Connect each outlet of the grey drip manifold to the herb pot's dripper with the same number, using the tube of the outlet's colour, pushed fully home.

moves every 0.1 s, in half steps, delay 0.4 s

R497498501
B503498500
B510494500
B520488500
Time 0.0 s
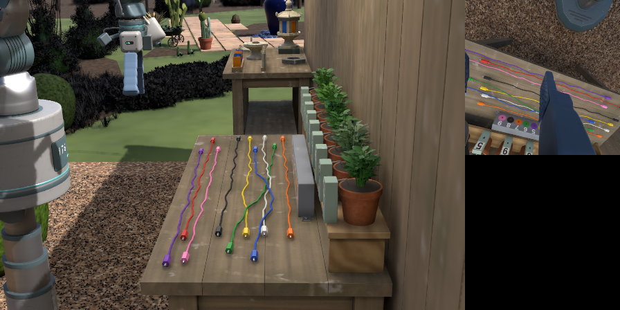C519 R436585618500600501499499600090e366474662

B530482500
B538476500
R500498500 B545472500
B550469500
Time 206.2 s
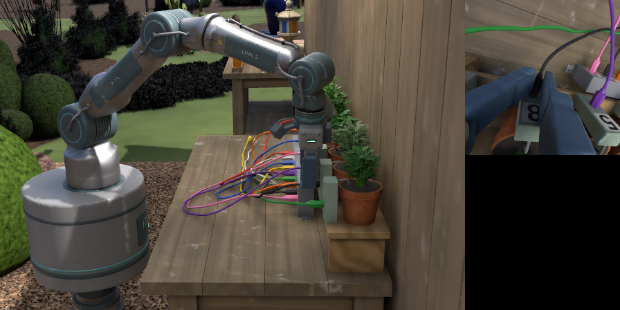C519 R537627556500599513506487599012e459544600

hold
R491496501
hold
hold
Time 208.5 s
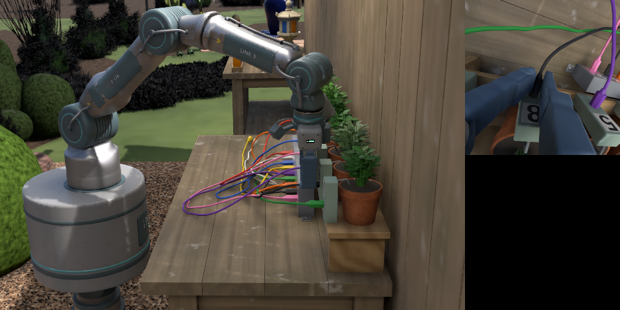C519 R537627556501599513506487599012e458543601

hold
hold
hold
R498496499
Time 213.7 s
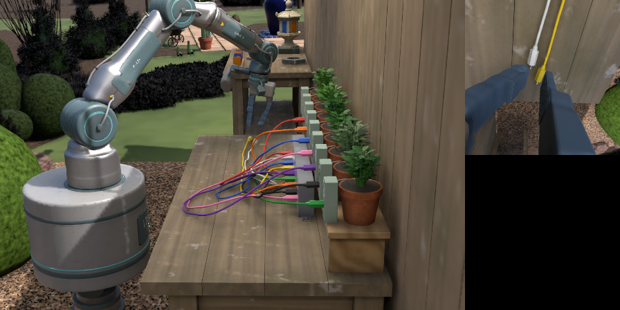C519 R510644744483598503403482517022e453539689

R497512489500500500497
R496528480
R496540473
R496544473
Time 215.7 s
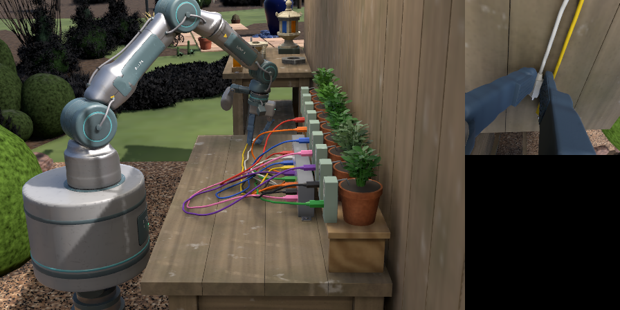C519 R510658737483598503403483516011e457542689

R498446499500510500500
R499434502501520503500
R500438506501532503500
R503446509501544504500
R504450512503552505500
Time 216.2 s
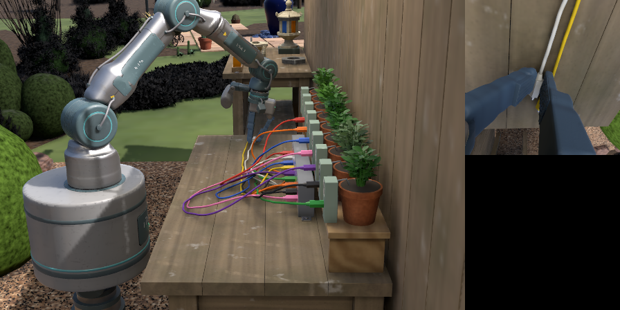C519 R510656738483598503403483517011e456540688

R506450515505556504500
R506448515505558504500
R504450514505558504500
R506450515505556504500
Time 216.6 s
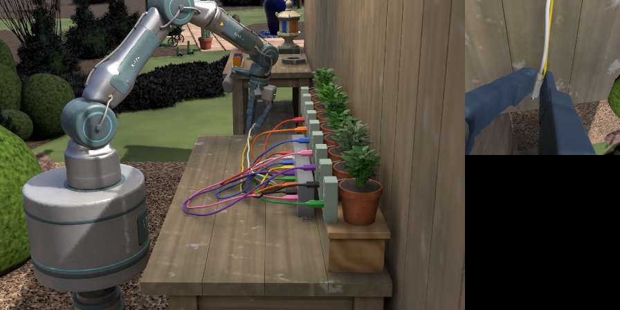C519 R511642740482598508412480543011e452535684

R508452513506554502500
R515456513506552502500
R523464514506552502500
R543476516506550500500
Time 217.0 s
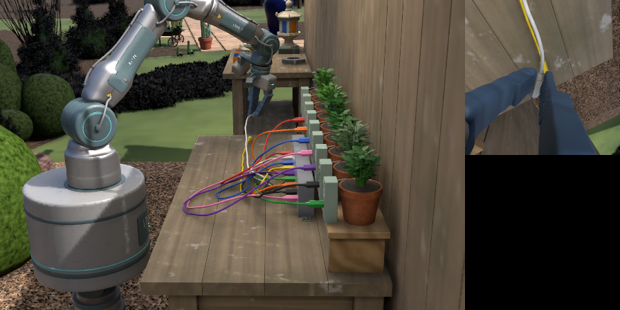C519 R512633743484597517435477573011e450532682

R558486515506546500500
R563496514504540499500
R561502514504532499500
R549502510503524499500
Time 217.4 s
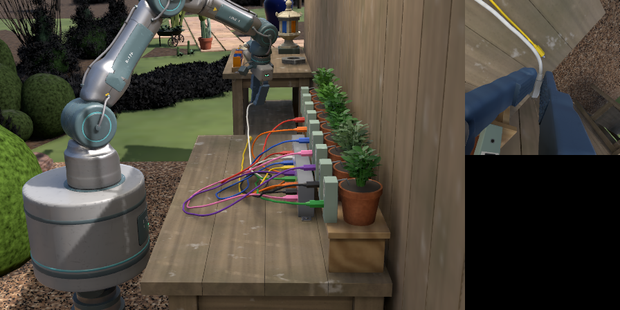C519 R516624746491596526469473591011e447529679

R534502505503516499500
R516498501503508499500
hold
hold
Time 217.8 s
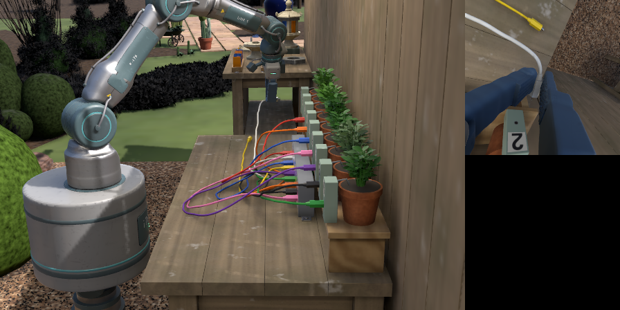C519 R529623750499595530498470595010e453534681

hold
R513502494
R527508490
R532512487500502500500
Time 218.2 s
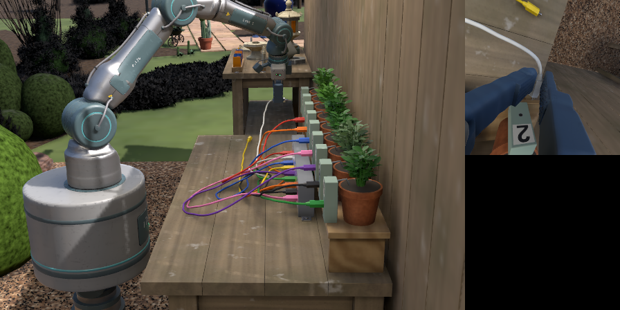C519 R534624751501595531505469595010e455536682

R531508489
R528502492
R525500494
R518498495
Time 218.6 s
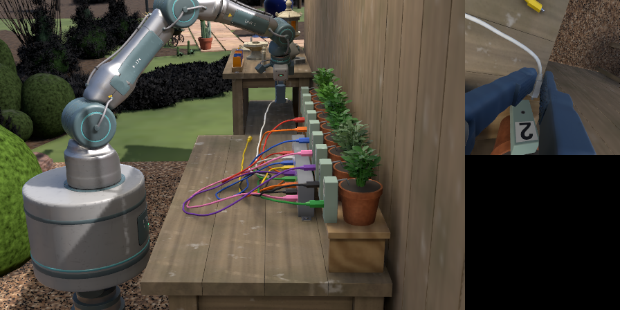C519 R537625750501595531505469595010e457538682

R513496498
R511496497
R513496498
R518496497
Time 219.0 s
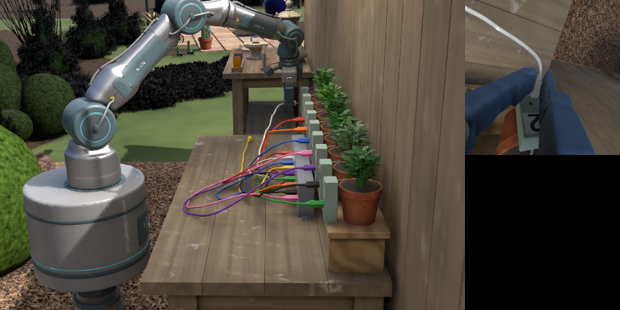C519 R544627748502595531506469595010e463543682

R522496497
R527496496
R530496497
R524498497
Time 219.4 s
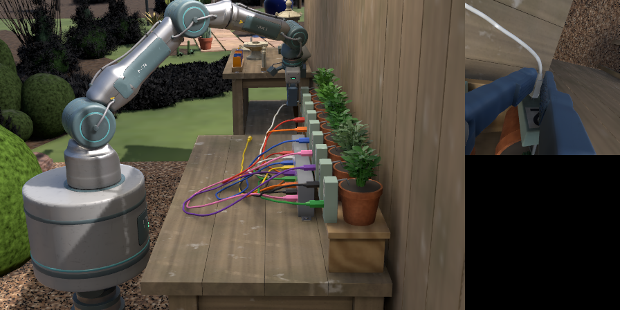C519 R546627748501595531506469595010e464545683

R522498497
R513498498
R503498497
R499498497
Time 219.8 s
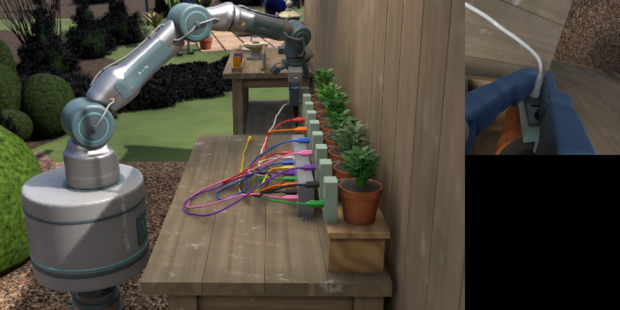C519 R548627748499595530506470595010e467548683

R494498498
hold
hold
R494496498
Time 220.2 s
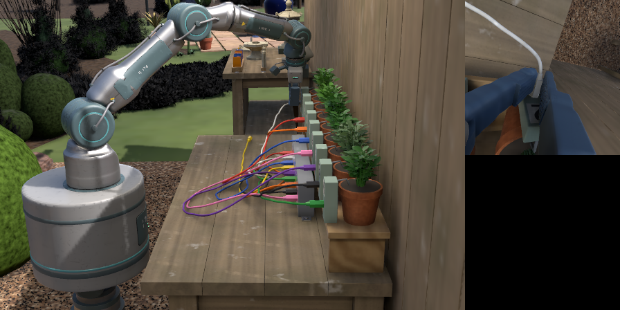C519 R548627748500595531506469595010e466547683

R492496498
hold
hold
R497496497
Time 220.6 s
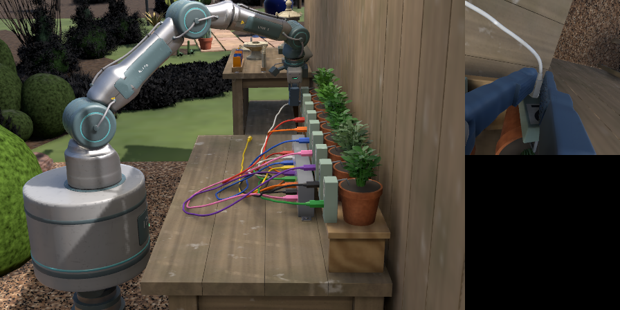C519 R548627748502595531506469595010e465545683

hold
hold
hold
R497496497
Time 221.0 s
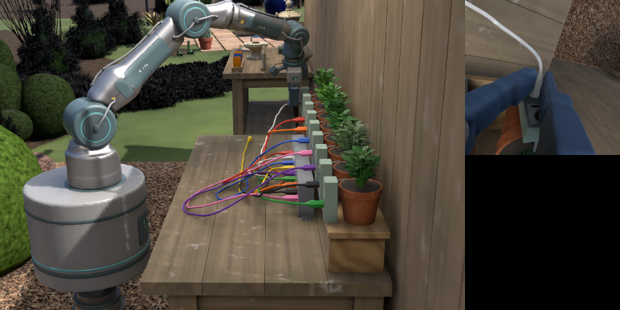C519 R548627748502595531505469595010e464545682

hold
hold
hold
R497496497500500500500
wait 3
R497496497500500500512
R494496498
R492496498500502500500
R492498498
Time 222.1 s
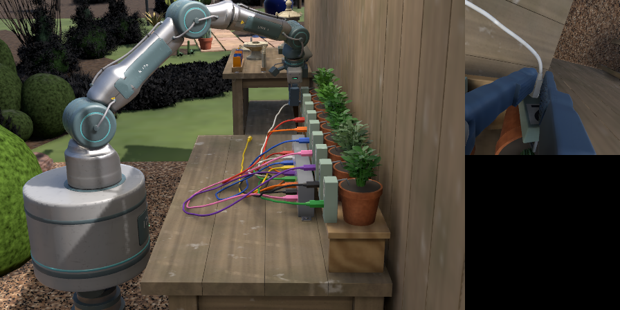C519 R548627748502595531505469595010e464545682

hold
hold
R497494497
R488484498
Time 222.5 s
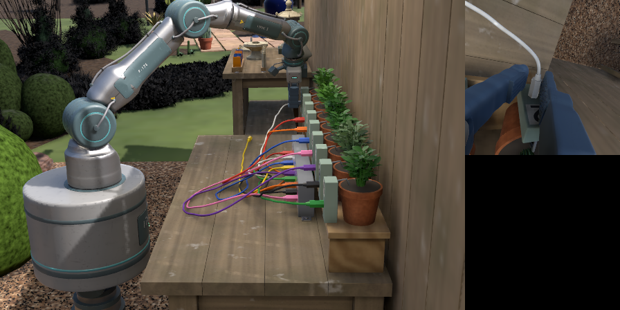C519 R547626748502595531506469595022e464544682

R477470499500496500500
R460466501498486499500
R446470505498474499500
R434484508498462499500
R428496508496452501500
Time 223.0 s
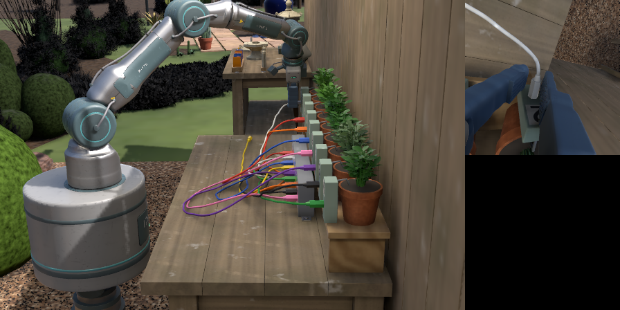C519 R546626748502595531506469595022e463544682

R424506507496444501500
R424510507496442501500
R430516507496444499500
R437522507496444499500
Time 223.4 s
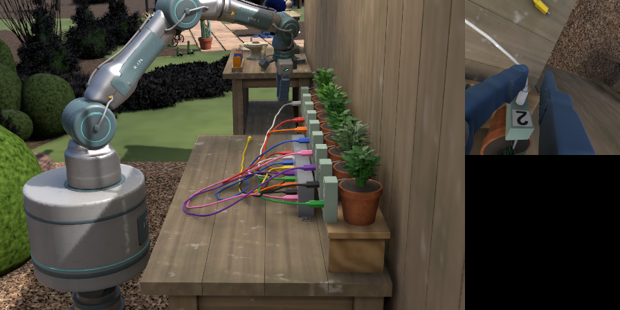C519 R535620749497595530488470595022e457538682

R448532506496442499500
R456542505498442499500
R465550503498446499500
R472552503496450499500
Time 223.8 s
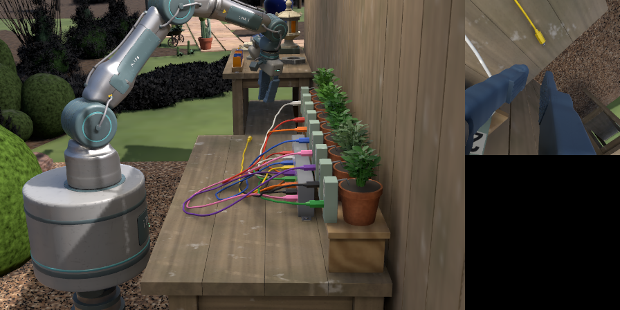C519 R520623751487596523450473582022e453535684

R480548502499456497500
R485540501499462497500
R487530500499472497500
R491520501500480500500
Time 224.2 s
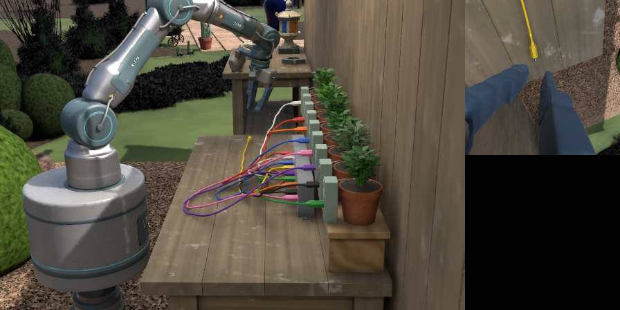C519 R510632752480597514419476554022e452537688

R494508498500490500500
hold
hold
R498498499500500500500
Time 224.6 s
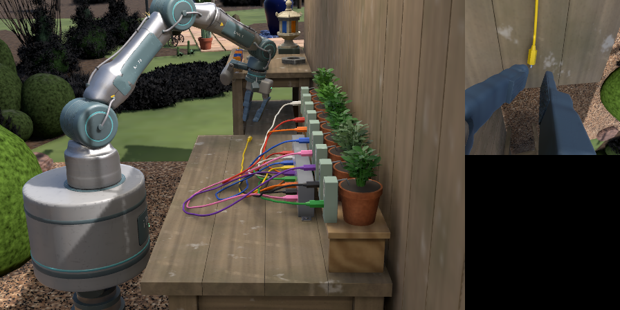C519 R507642753479597506407478529022e453541693

R499500497
R497512491500498500500
R494524481
R492538474500498500500
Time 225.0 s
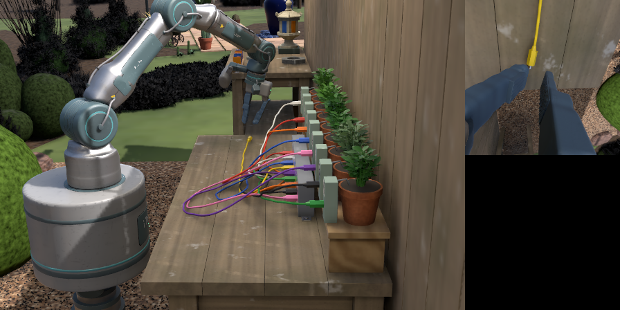C519 R506643753478597505406478525022e454541693

R493542470501496498500
R493540477
R494534485
R496526492
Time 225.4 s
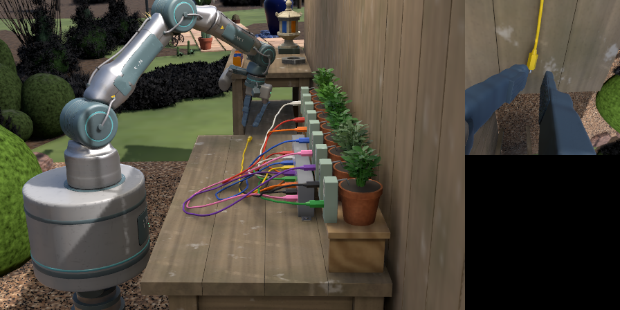C519 R506647751478597505405477524022e454542693

R499520497
R499510497
hold
R498500499500500500478
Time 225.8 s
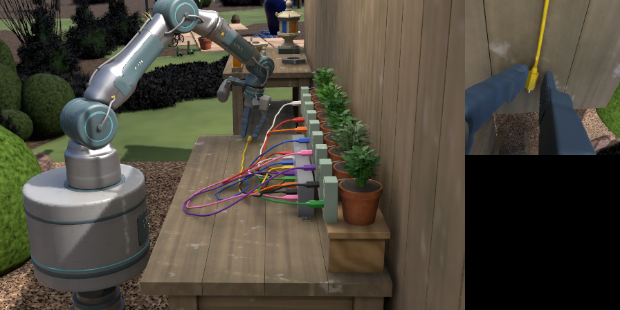C519 R505656747479598505405478522022e455543693

hold
hold
hold
hold
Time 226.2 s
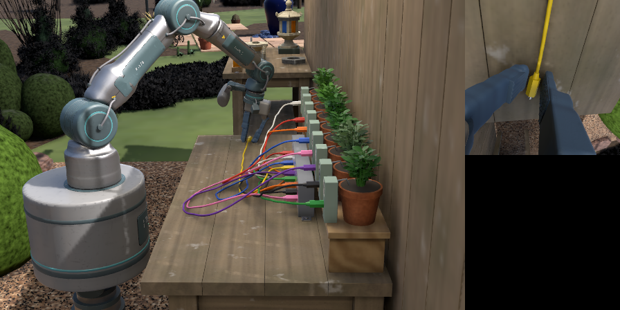C519 R505658747479598505405478522022e456544693

hold
hold
hold
R497482497
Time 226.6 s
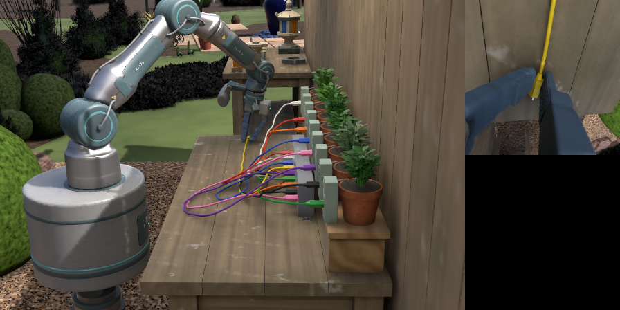C519 R505659747479598505405478522012e456544693

R497464497
R500444494502508501500
R501434490502518501500
R503438484500534500500
R504446480499546502500
R507448477499552502500
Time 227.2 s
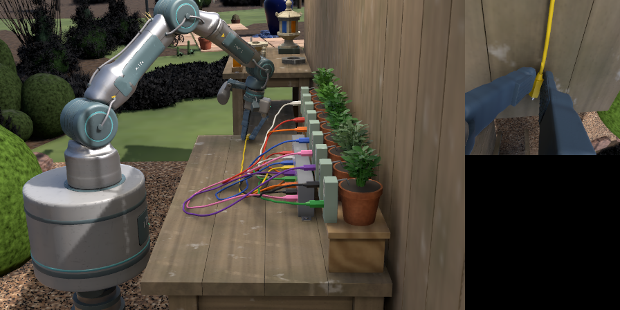C519 R505654747479598505405478523012e454541691

R508448475500556500500
R509446473501558498500
R509448473500556500500
R508448475500554500500
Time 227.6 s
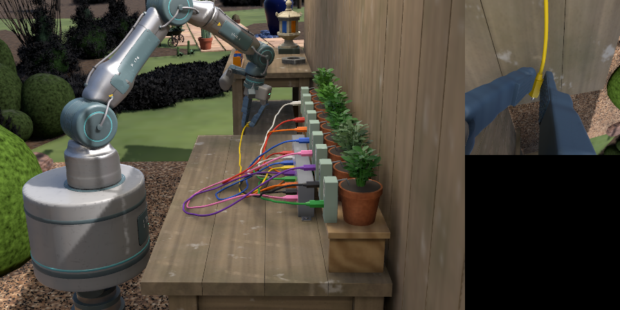C519 R506643744480597510413478544012e451536687

R513452475500554500500
R522458471500552500500
R534468467500550500500
R553480460501548498500
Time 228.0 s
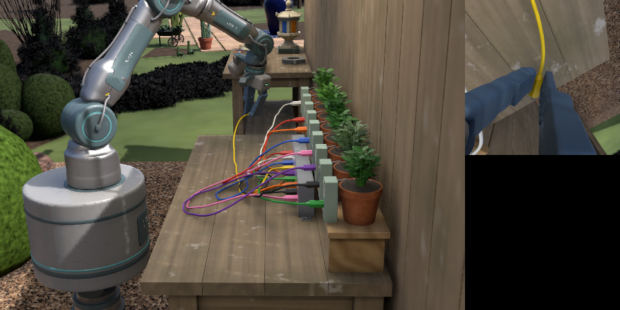C519 R509632739486597517439477576012e446528679

R567490457501544498500
R567498461500534500500
R559504467500526500500
R544504474501518498500
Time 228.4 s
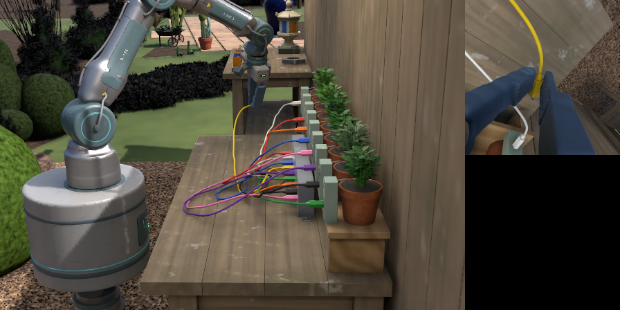C519 R514624733493597521473478594012e443524673

R530502480501512498500
R514498490499506497500
hold
hold
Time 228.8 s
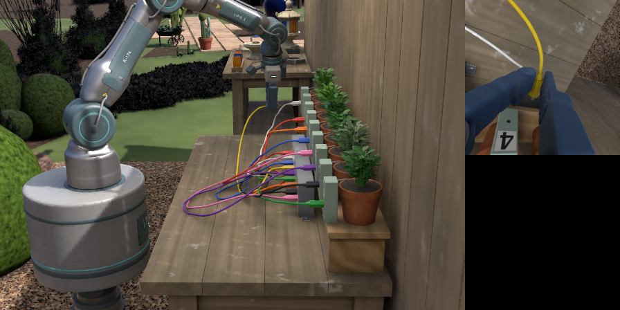C519 R528623725499597523500477597012e448527671

hold
R513502494
R527508488502502501500
R534510486
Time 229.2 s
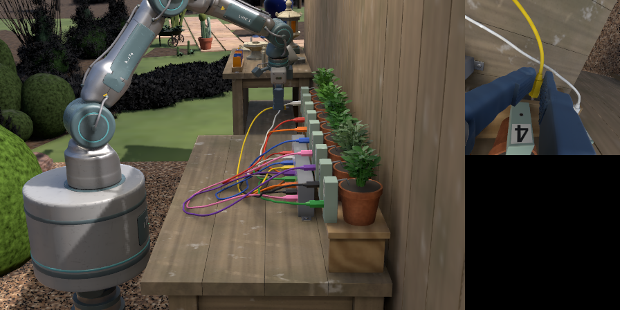C519 R533624723501597522505478597012e450528670

R532508487
R528504492
R525500494
R518498495
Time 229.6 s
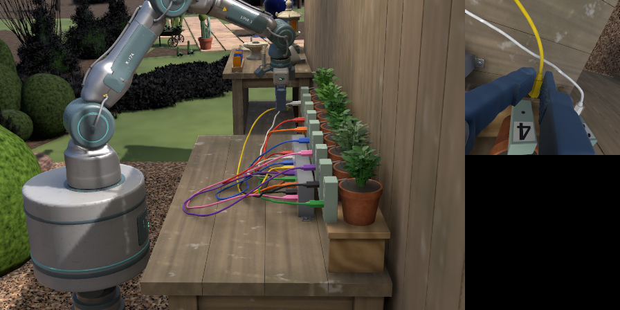C519 R536625722501597523506477597012e453530670

R514496496
R511496497
R514498496
R518498495
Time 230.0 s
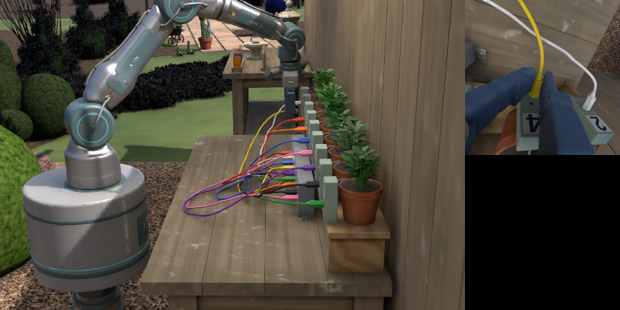C519 R543627720501597523506477597012e459534671

R523498495
R527498494
R532498493
R529498495
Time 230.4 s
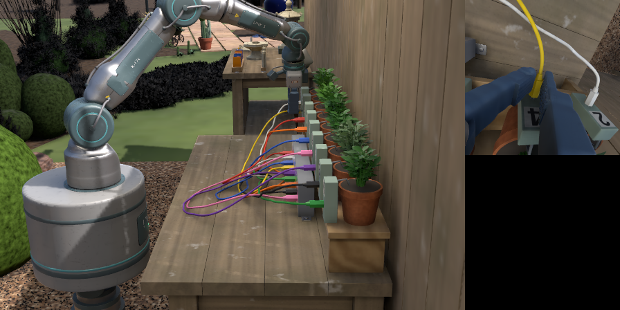C519 R544627721500597523506477597012e460536671

R523498495
R514498496
R503498497
R497498497
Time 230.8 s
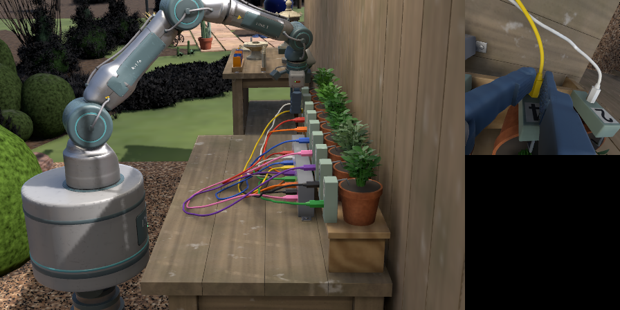C519 R546627721499597523506477597012e463538671

R495498496
R495498496
hold
hold
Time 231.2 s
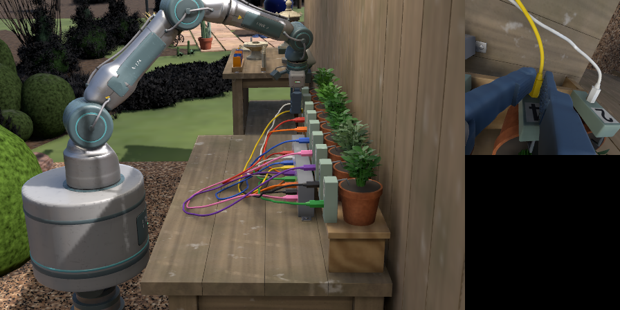C519 R546627721500597523506477597011e461537671

R493498496
hold
R490496497
hold
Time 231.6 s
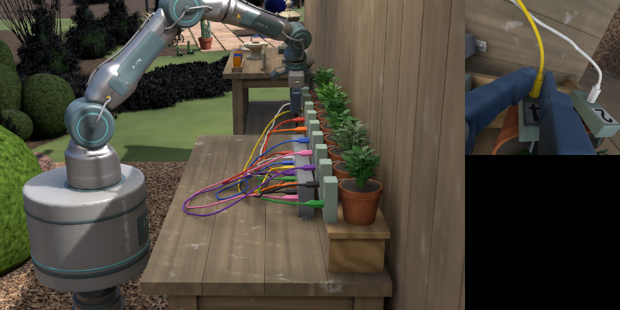C519 R546627721501597523506477597011e461536671

hold
R497496497500500500500
hold
hold
hold
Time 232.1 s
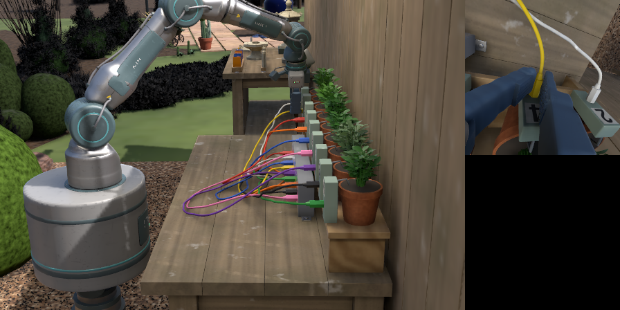C519 R546627721501597523505477597011e460535671

R499498497
hold
hold
hold
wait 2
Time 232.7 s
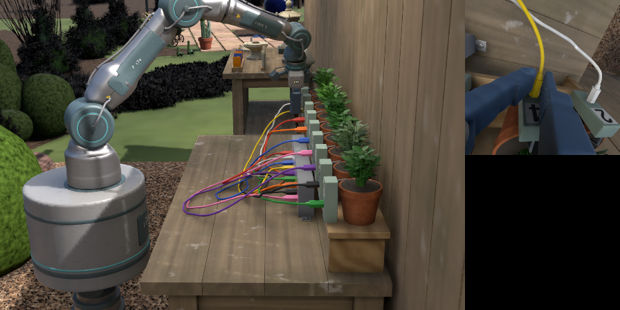C519 R546627721501597523505477597011e460536671

hold
hold
R499498497500500500510
R495496496
R490496497
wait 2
R495496496
R495494496
R487482496
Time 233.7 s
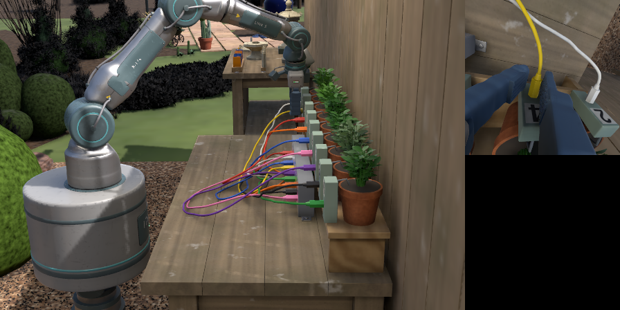C519 R546627721501597523505477597021e460536671

R475470494
R455458489
R440454485500500500540
R419456471500500500540
R402462459499500502540
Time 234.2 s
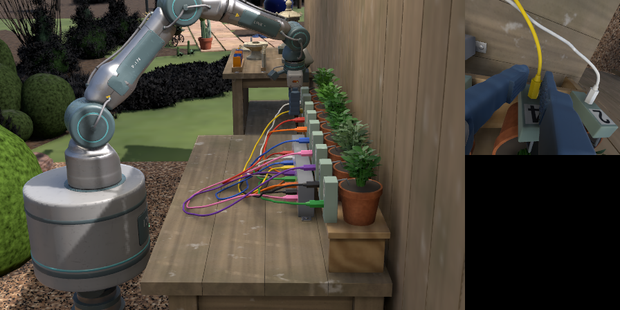C519 R545626720501597523505477597021e459534671

R391462454499500502540
R387462453499500502528
R389464453
R395466455
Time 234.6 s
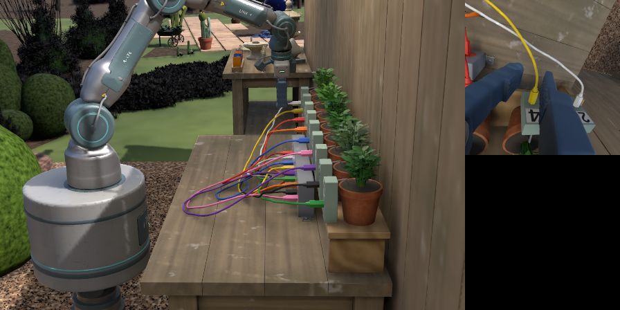C519 R532617717502597523505477597040e447525666

R409470462
R425474467
R443482475
R458486482
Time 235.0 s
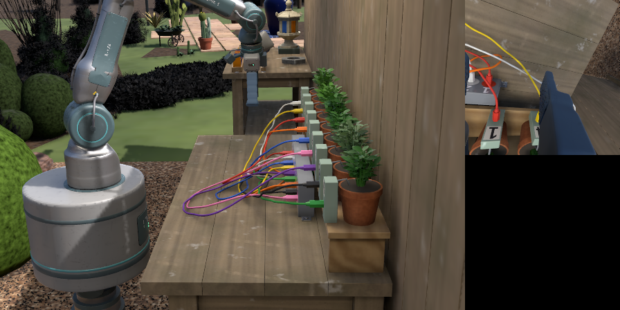C519 R509609707502597523506477597090e425513657

R476492490
hold
R498498499
hold
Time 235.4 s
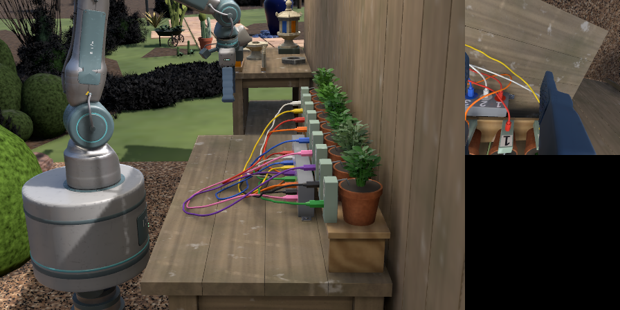C519 R493604700502597523506477597090e409509651

hold
hold
hold
R496498499
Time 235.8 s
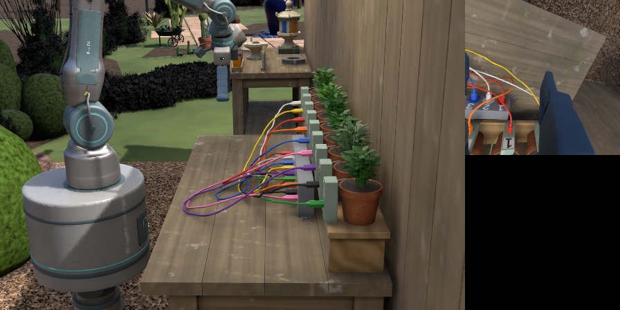C519 R490604698501597523506477597090e406509650

hold
hold
hold
hold
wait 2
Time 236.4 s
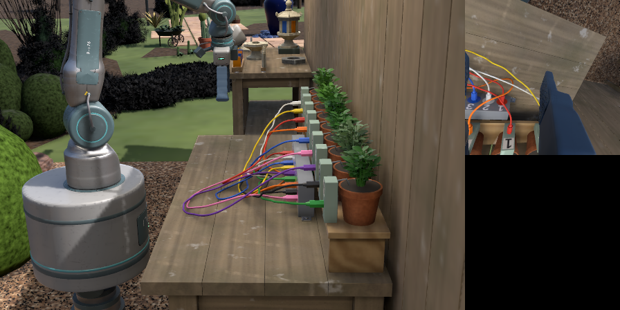C519 R489604699501597523506477597090e406509650

hold
hold
hold
hold
